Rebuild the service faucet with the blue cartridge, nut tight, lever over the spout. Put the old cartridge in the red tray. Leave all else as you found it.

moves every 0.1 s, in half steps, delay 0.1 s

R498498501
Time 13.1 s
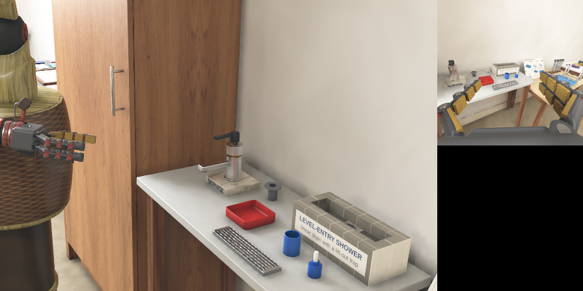C522 R424635585599512498499484401132e355523583

B501498501
B502493503
B504486506
R502498499 B506478509
B508471512
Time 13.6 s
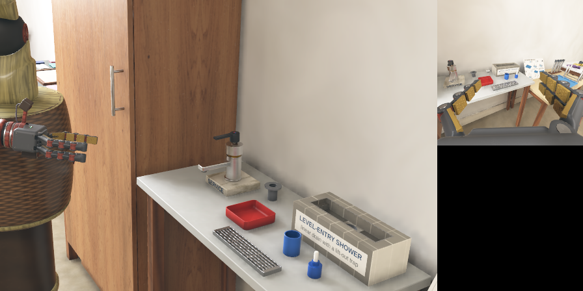C522 R427635582599512499501484401132e359523578

B510464515
B512458517
B514452520
B515447522
B516442524
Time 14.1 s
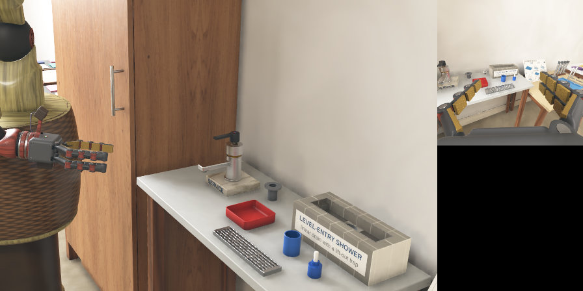C522 R443635566599512505507484402132e374523559

B518438525
B519435526
B520434527
B520433528
B520432529
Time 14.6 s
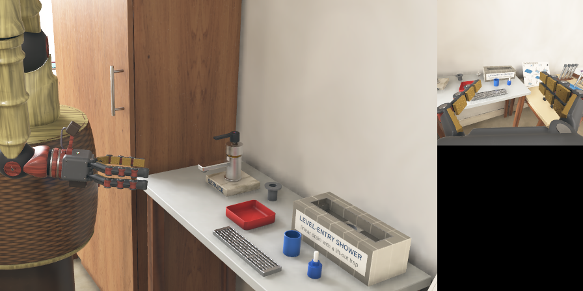C522 R464635547598512514515484402132e394523537

B520432529
B519433528
B519435526
B518438525
B517442524
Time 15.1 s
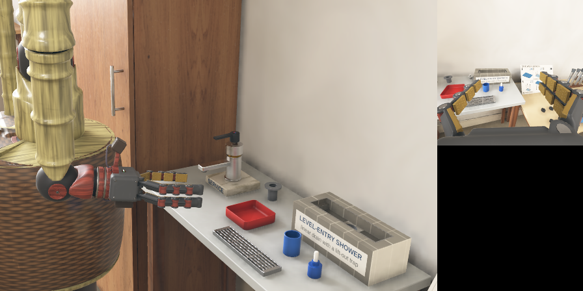C522 R493635526596512524526484405132e427523506

B515446523
B514451520
B513457518
B511463515
B508470513
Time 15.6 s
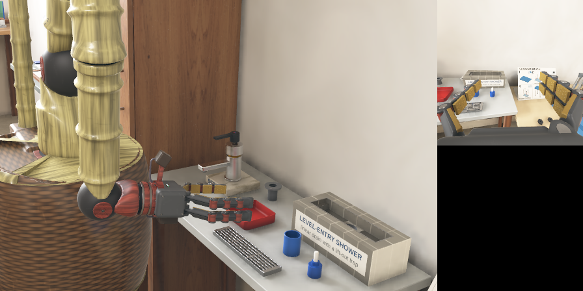C522 R512635515594512530532484407132e445523492

B506477509
B504484506
B502491503
hold
hold
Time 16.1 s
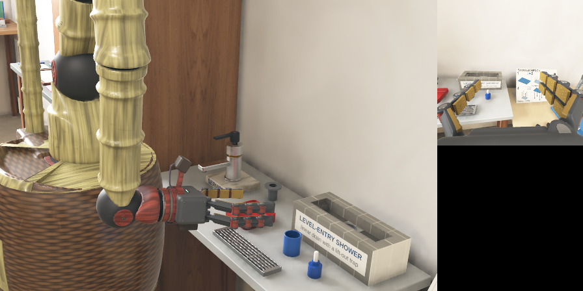C522 R520635511594512533534484407132e455523485

hold
hold
hold
R499496511488498502460
R500494527473494502460
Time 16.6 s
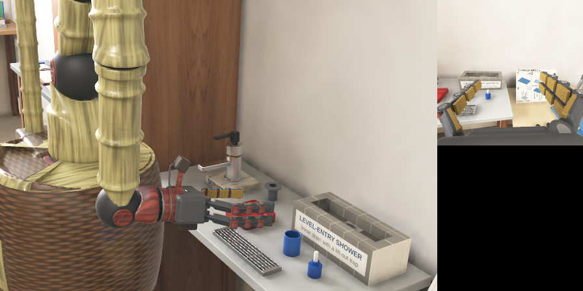C522 R519635511594512533534484407132e455523485

R499488552449486505460
R501486571430480509500
R500482584416474511500
R501484587413470510460
R500484584417466510460
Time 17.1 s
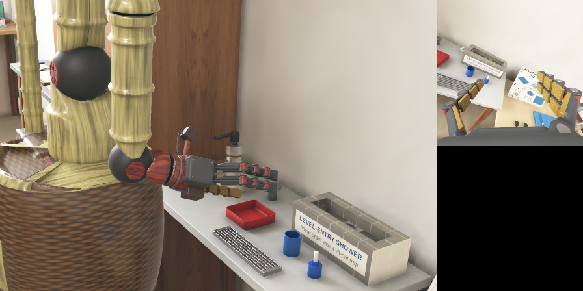C522 R520633529586539533551437442116e456502513

R498484578424462511460
R499482571428458511460
R498484570433454512462
R498484570437452513500
R498484570441452512500
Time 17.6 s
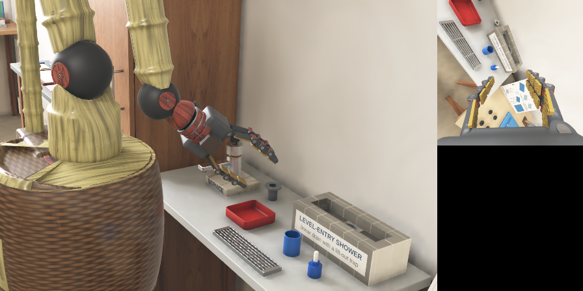C522 R520630548569567527567426511070e441486547

R499484573443446513500
R500484577442438515500
R503484572446440516500
R502488549464456513500
R500494529481472508500
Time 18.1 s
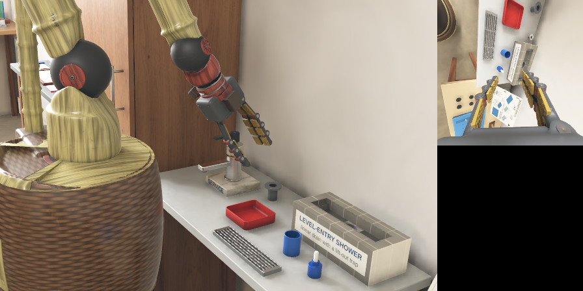C522 R521626565550584519556452567060e431480555

R499498517490480507500
R496496514492482507500
R496494516491482505500
R499494517491484505500
R499494517491484505500
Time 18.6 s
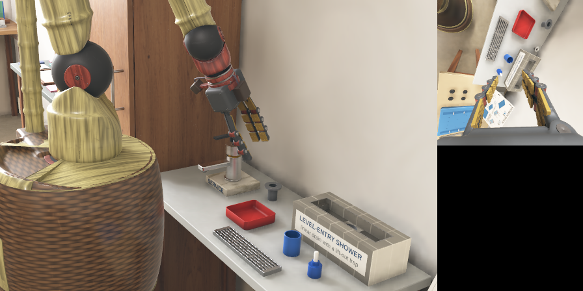C522 R521625571541589517544464582060e439474556

R499496519491484505500e523490506
R499496519491482505500e513496509
R497494518489482505500e511498507
R497492518489482505500
R500492521489480505500e515496508
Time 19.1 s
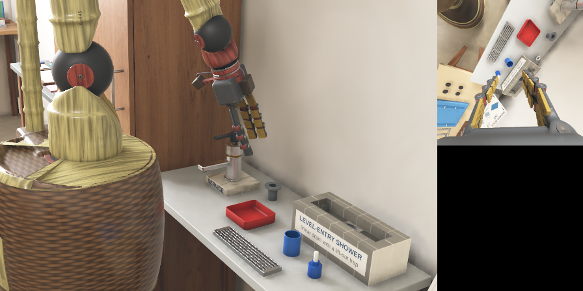C522 R521625575535592515534473590060e442472558

R501494525490476507500e513500509
R500492527490472509500e509504510
R497490526488472510500
R497492526488472510500
R497492526488472510500
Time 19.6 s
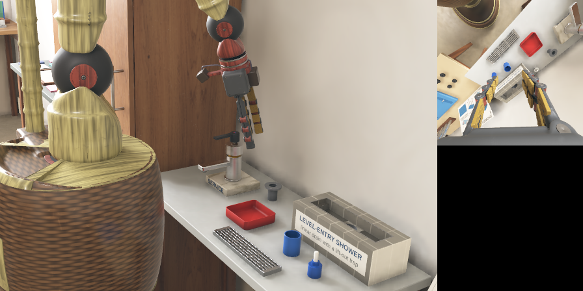C522 R521624582525596512515484598060e445472560

R497492526490472509500
R498490540486458510500
R496484568480428517500
R494480592477404515500
R491478601481392508500
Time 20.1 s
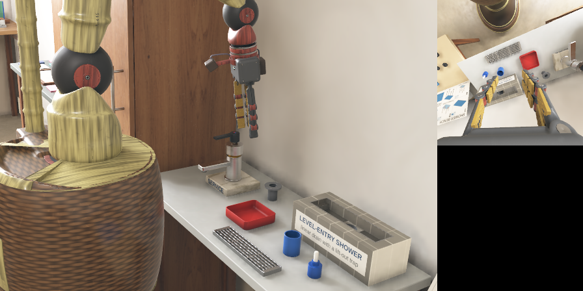C522 R521621597509599504463499593060e452473567

R482476599489388493500
R475474595496386480500
R470474593498386473500
R472476592497386470500
R476476593492386467500
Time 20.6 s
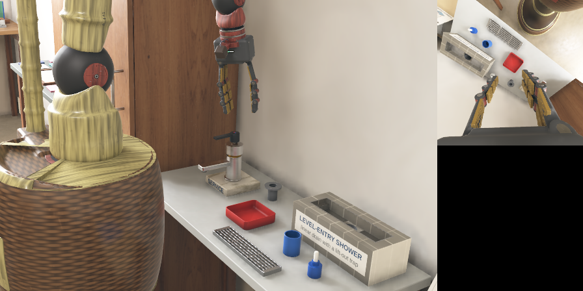C522 R515615622520598508404518520060e445472571

R476476595487388464500e473506506
R477476597482390462500
R475476595479392458500
R472474594475394458500
R472476592470396455500
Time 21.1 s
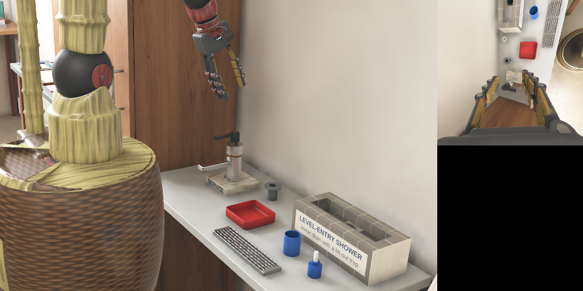C522 R510610644538591519434541437060e440473572

R473476592465398452500
R476476593462402449500
R477476589460410450500
R478478578463420453500
R483480562469436461500
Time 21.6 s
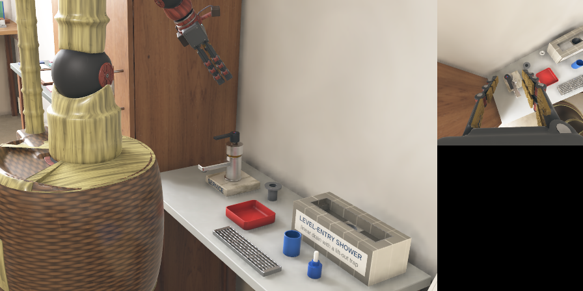C522 R503605671556577530529516406060e438476582

R489486539477458473500
R494490521487476485500
R498494507496490493500
hold
hold
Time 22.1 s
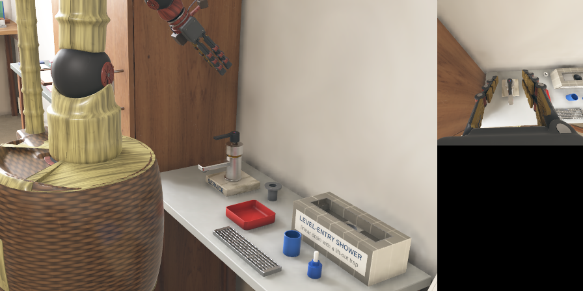C522 R502603677560573533550499413060e437476586

R499496496
hold
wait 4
R498494492
hold
hold
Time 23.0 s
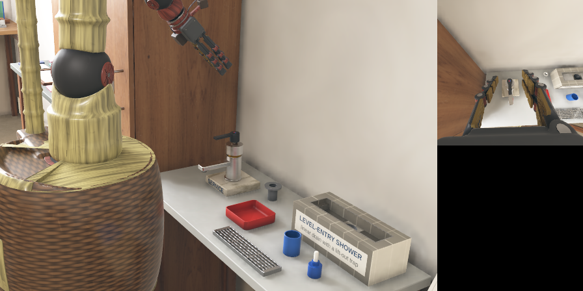C522 R502603677560573534549500413060e437476585

R501496496
hold
hold
R499498496
R499508496e502514506
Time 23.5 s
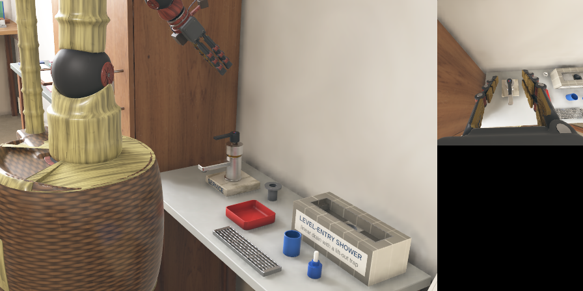C522 R502603676560573534549500413060e437476585

R499520496e502528506
R499536496e502540506
R499544496e503546510
R499552496e504550513
R499550496e503550511
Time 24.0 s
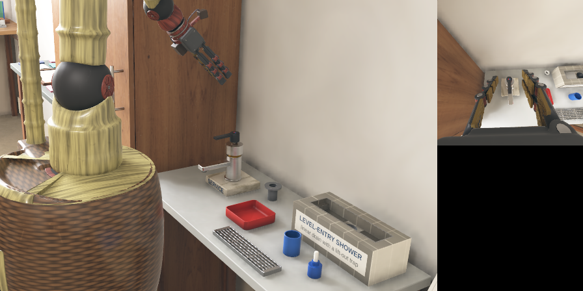C522 R502612676560573534549500413060e437483585

R499544496e502548508
R499540496e502546506
R499540496e502546506
R499540496e502548506
R499544498e502548508
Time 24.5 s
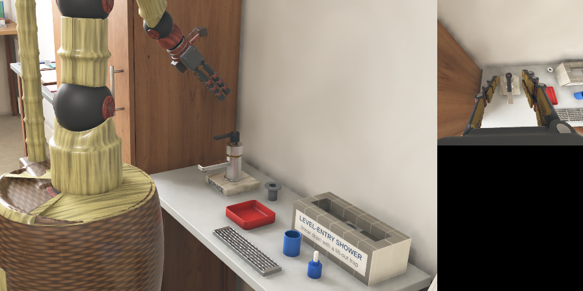C522 R502625676560573534549500413060e437497586

R499542498e502548506
R499542496e502548506
R499542496e502548506
R499542496e502548506
R499540496e501548504
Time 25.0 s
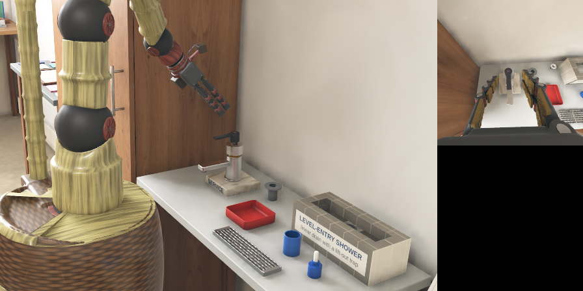C522 R502637676560573534549500413060e437509586

R499534496e500544500
R499524496e499536498
hold
R499498498
hold
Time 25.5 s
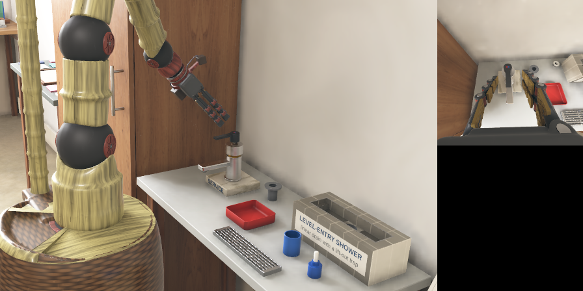C522 R502642676560573534549500413060e437516585

hold
hold
R500506500500498500473
R503516503
R509534508
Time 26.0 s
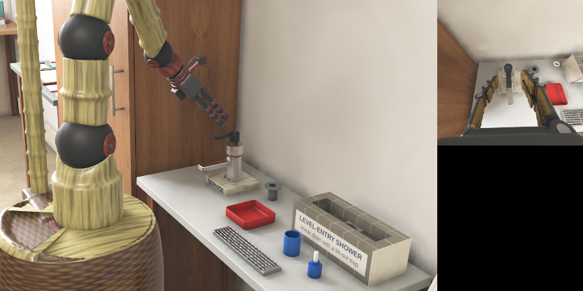C522 R502644677559573534550500413060e438517586

R512546513
R518554518500498500500
R522552516
R522542512
R522530510
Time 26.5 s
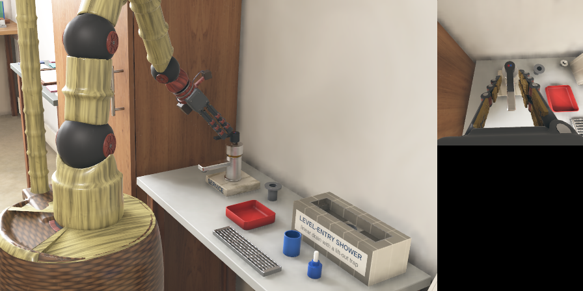C522 R507657682559573534551499414034e443523598

R514516506
R507508502502500499477
R502500499
hold
hold
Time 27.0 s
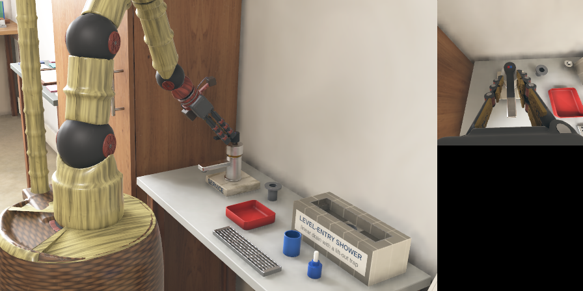C522 R509660683559573535551500414033e445525601

hold
hold
hold
hold
hold
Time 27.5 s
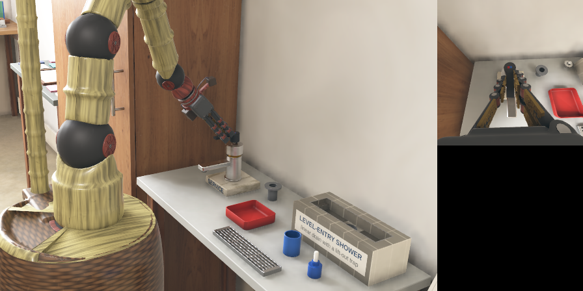C522 R509660683559573535551500414017e445525601

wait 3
R499492496
R499484496
R498472499
R496462499
R488458508
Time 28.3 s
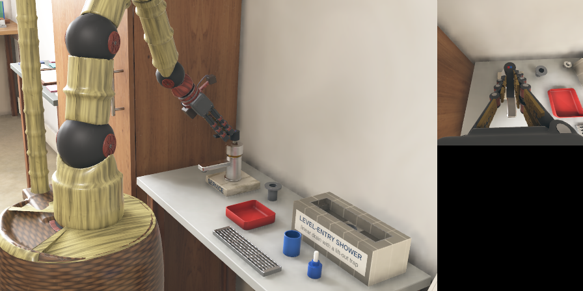C522 R509657683559573535551500414017e444523598

R479464519501498502500
R470486532
R464514540499500502500
R459546544
R457566544499500502500
